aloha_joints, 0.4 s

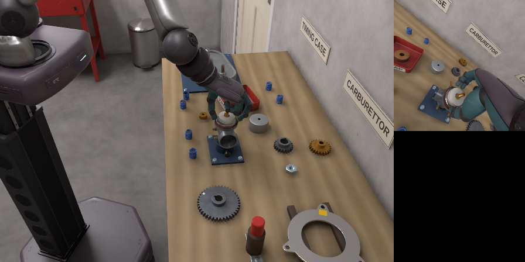R joints -43 54 -48 110 -64 -40 75, 559 94 126, 0 0 -100, 93 37 0, 51, tips 15 14 124, 24 79 125, 7 80 126, -10 41 64, -22 40 57. Torso joints 844. Base. Camera 714 -616 687, -24 72 -65, 95 31 -2
[-0.748, 0.948, -0.832, 1.921, -1.125, -0.691, 1.307, 0.53, 0.015, 0.014, 0.124, 0.024, 0.079, 0.125, 0.007, 0.080, 0.126, -0.010, 0.041, 0.064, -0.022, 0.040, 0.057, 0.844, 0.000, 0.000, 0.000]

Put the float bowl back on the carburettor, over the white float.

[-0.764, 0.916, -0.851, 1.918, -1.181, -0.681, 1.357, 0.54, 0.015, 0.013, 0.124, 0.024, 0.080, 0.125, 0.007, 0.081, 0.126, -0.010, 0.041, 0.066, -0.021, 0.039, 0.060, 0.843, 0.000, 0.000, 0.000]
